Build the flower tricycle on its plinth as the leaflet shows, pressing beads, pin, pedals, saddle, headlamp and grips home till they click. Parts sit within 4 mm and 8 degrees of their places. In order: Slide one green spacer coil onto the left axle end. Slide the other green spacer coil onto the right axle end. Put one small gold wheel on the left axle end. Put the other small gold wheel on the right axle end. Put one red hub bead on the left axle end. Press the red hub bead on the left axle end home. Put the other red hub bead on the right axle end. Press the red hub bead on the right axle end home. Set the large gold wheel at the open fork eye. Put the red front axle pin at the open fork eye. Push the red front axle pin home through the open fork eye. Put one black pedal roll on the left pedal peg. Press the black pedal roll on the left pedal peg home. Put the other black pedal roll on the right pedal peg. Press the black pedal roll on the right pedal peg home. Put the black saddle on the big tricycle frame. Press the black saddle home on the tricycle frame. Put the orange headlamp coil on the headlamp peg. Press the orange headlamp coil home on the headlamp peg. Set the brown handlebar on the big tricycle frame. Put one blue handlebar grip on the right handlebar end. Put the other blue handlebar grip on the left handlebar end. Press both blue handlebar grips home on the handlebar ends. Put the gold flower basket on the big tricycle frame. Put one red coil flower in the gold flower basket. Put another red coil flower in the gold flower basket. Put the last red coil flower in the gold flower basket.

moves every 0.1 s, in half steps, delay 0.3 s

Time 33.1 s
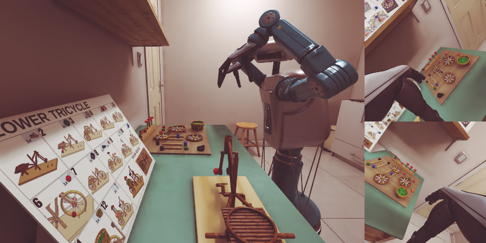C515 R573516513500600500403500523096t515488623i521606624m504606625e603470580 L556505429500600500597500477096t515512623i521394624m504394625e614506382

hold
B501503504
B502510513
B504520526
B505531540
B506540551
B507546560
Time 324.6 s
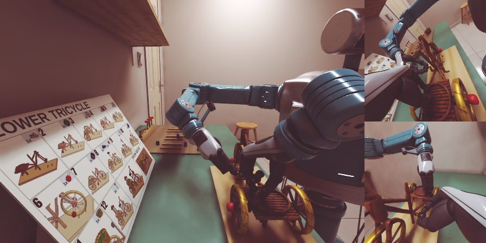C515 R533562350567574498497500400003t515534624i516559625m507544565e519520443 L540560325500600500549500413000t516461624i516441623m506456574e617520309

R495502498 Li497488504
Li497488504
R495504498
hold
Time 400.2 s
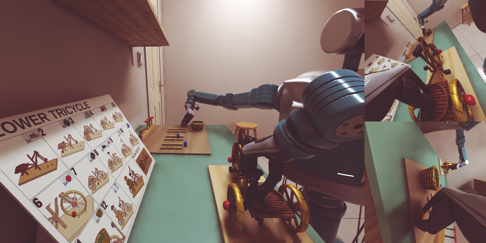C515 R502577514445582484527500404009t515529624i515562625m506543572e576540507 L540560326499600501549502413000t515463624i516444626m506456574e618520308

R496468494m500500497
R497454488500504496500
R496442476497510488500m500500497
R494436464496514480500
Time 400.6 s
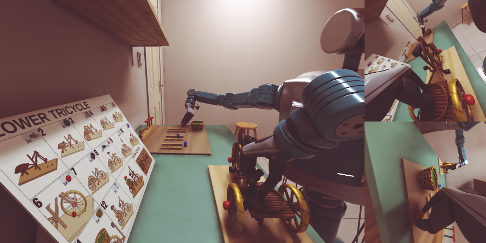C515 R502575515445582484527500404008t515530624i516563625m507543569e576539507 L540560326499600501549501413000t515462624i516443625m506456574e618520308

R493434453494518475500m500500497 Lt500502501
R494434447491522472500
R493436442492522470500
R494440440492522470500m500501499 Li500498501
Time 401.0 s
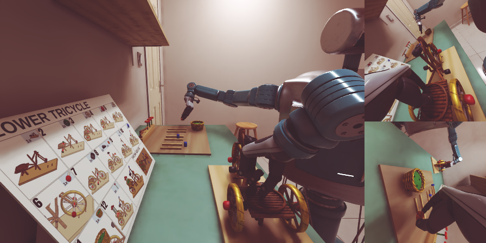C515 R502563510451586486520496402008t515530624i516563625m507543566e576534508 L540560326499600501549501413000t515462624i516443625m506456574e618520308

R494444440492524470500 Lt501503501
R497450439490524469500
R498454437490524469500e495470498 Lt500503501
R498458437492524470500
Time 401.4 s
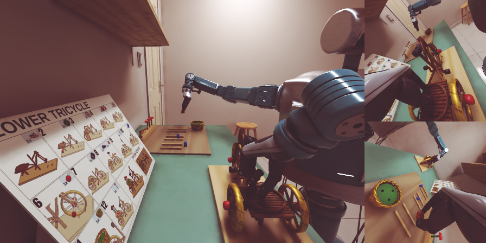C515 R502549499468594488503488401009t515530624i516563625m507544564e575528508 L540560326499600501549501413000t515462624i516443625m506456574e618520308

R500460438492522470500 Lt500503501
R500462438492522470500
R502466437492524470500 Lt500504500i499498500
R503468435493524468500
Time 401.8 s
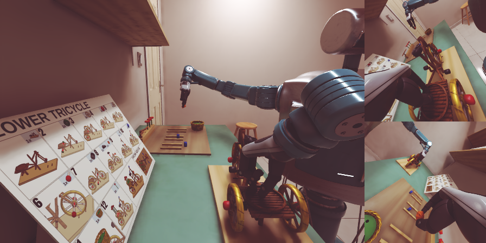C515 R503538485490598486480484403009t515530624i516563625m507544563e573520507 L540560326499600501549501413000t515462625i516443626m506456574e618520308

R505470436493522468500
R505470436492522470500
R507474437494524469500
R507476437494524469500 Li499498501
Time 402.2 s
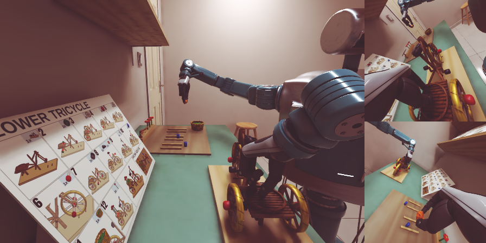C515 R505530472509598481460486409009t515530624i516563625m507544563e570516506 L540560326499600501549501413000t515463624i516444625m506456574e618520308

R509480438494522469500
R510482439494522469500 Lt500502501
R511484437494522469500
R511486437495522467500 Lt500501501
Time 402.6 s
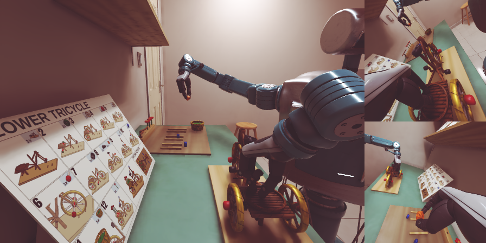C515 R508524458527593474443493418009t515530624i516563625m507544563e568512505 L539560326499600501549501413000t515463624i516444625m506456574e618520308

R510488439495522467500 Li499497501
R512490440495522467500
R515494439497522468500 Lt500501501
R516496441497522468500 Li499497501
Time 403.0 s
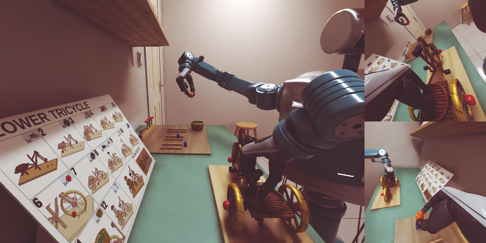C515 R511521447541585466432503427009t515530624i516563625m507544563e567509504 L540560326499600501549501413000t515463624i516444625m506456574e618520308

R516496441497522468500
R516500441498522466500t502512496
R518502442500520467500
R519506445500520467500e490496493
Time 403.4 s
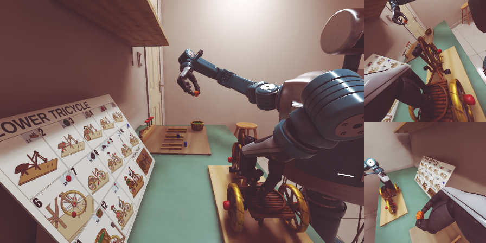C515 R515518433554571456423521440009t515530624i516563625m507544563e565505502 L540560326499600501549501413000t515462624i516443626m506456574e618520308

R518508447500520467500e487500494
R518510447502520466500e489498495
R520510447502520466500e493488492
R522512446504520467500e490494493
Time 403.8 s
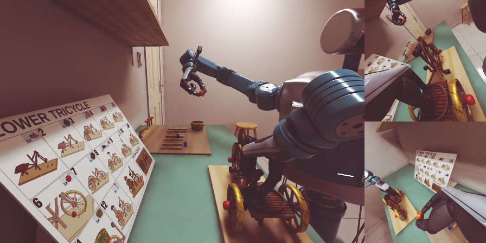C515 R520518422562559448422538450009t516530624i516563625m507544563e564503501 L540560326499600501549501413000t515462624i516443626m506456574e618520308

R521516448504520467500e486506496 Lt500502501
R521518450504520467500e485504493
R522522453504520467500e487494490 Lt500503501
R524524452507520466500e489490491
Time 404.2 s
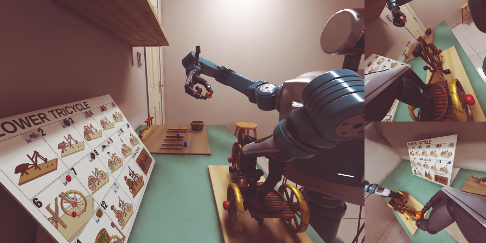C515 R525519410567542438428559463009t516530624i516563625m507544563e560502499 L540560326499600501549501413000t515462624i516443626m506456574e618520308

R523524454507520466500e485494489
R523528454509520467500e478508490
R524532456509518467500e476510489 Li499498501
R525538459509518467500e479504488
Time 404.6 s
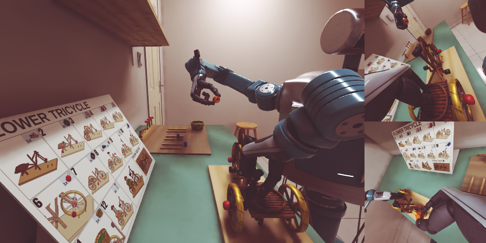C515 R530522401566530431439575474009t516530624i516563625m507544563e558501497 L540560326499600501549501413000t515462625i516443626m506456574e618520308

R525542459510518467500
R525546459512518468500 Lt500504500
R525548459512518468500 Li499497500
R522546457510516474500
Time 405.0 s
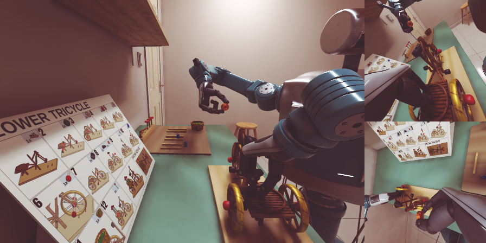C515 R536528391562518424456589486009t516530624i516563625m507544563e554502495 L540560326499600501549501413000t515462625i516444626m506456574e618520308

R516542455507512479500
R508534459507508485500
R503526469 Lt500502501
R498516479501502498500 Li499496501
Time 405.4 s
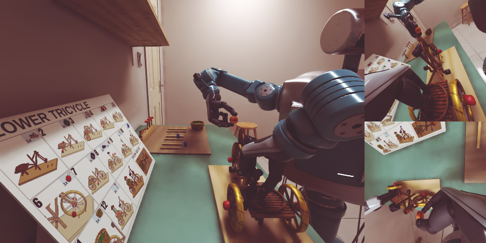C515 R541537383555512418476597498009t516530624i516563625m507544563e548503491 L539560326499600501549501413000t515463624i516444625m506456574e618520308

hold
hold
hold
Lt500502501
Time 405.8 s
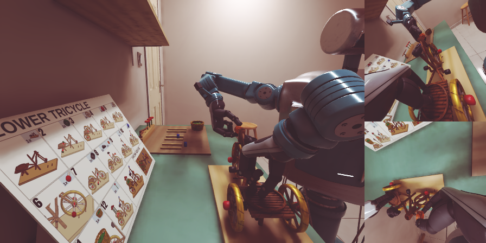C515 R543542376553510416483598501009t516530624i516563625m507544563e541508486 L540560326499600501549501413000t515463624i516444625m506456574e618520308

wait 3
R498502495503498499500
R497504492
R496506489503498499500
R496504489503496499500
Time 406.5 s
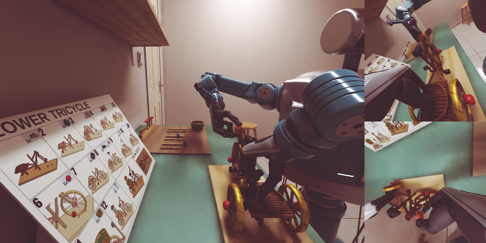C515 R543542376553510416482598501009t516530624i516563625m507544563e541508486 L540560326499600501549501413000t515462624i516443625m506456574e618520308

R496502489503498499500
R496502489
R497502492
R496502494
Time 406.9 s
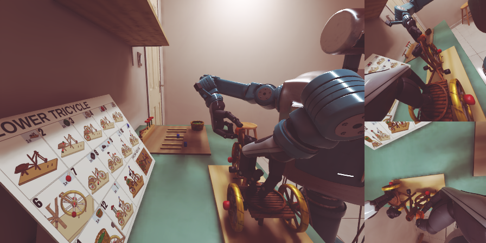C515 R543543375555512417483598502009t516530624i516563625m507544563e538513484 L540560326499600501549501413000t515462624i516443625m506456574e618520308

Li499498501
hold
hold
hold
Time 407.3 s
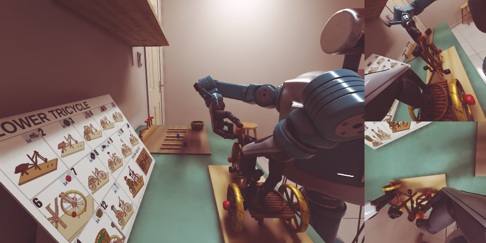C515 R543543373555512417483598503009t516530624i516563625m507544563e536517483 L540560326499600501549501413000t515462624i516443625m506456574e618520308

R498504495e499498502
Re499492497
R498502495 Li499497501
R496502494e501484498
hold
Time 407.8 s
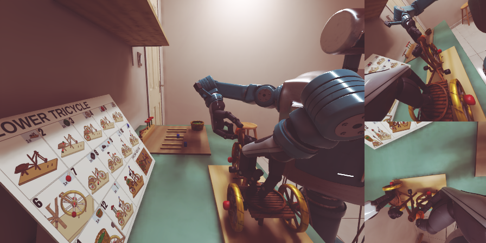C515 R543543373555512417483598503009t516530624i516563625m507544563e536517483 L540560326499600501549501413000t515463624i516444626m506456574e618520308

R497502497 Lt500501501
Li499496501
hold
Rt500512497
